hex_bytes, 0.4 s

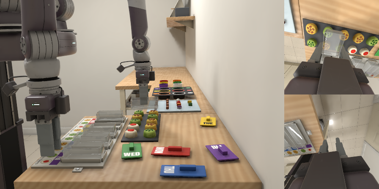R -210 221 600, 0 100 0, -9 0 -100, 28. L -1 232 1129, 1 100 0, -8 1 -100, 55. Base. Camera 330, -1 18 98, 100 4 0

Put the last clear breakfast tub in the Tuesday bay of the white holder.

801804802800800800B2A3C1A5F7A27FD80180D716800800800
